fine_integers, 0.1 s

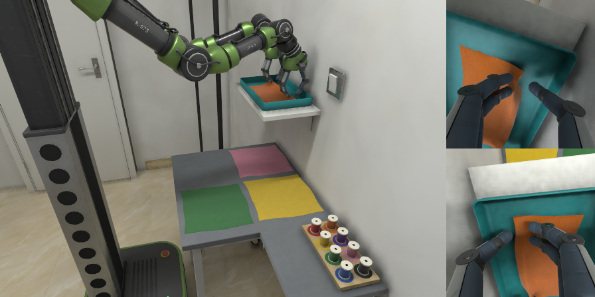R 744 -17 388, 0 0 -100, -100 0 0, 24, tips 0 -21 146, 12 20 146, -12 20 147. L 745 187 385, 0 0 -100, 98 19 0, 24, tips 0 21 146, 12 -20 147, -12 -20 147. Base. Camera 263 -1042 777, 17 85 -50, 98 -21 -3
74375,-1733,38791,22168,-22258,4,2369,0,-2112,14550,1151,1960,14645,-1152,1974,14656,74452,18744,38531,20008,24196,-4,2364,0,2103,14555,1152,-1975,14699,-1151,-1968,14669,0,0,0

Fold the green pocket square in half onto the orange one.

74338,-1702,39589,22170,-22259,9,2374,0,-2121,14546,1151,1973,14639,-1152,1987,14651,74406,18761,39422,20007,24196,-5,2418,0,2127,14561,1152,-1996,14699,-1152,-2047,14664,-1,-6,2
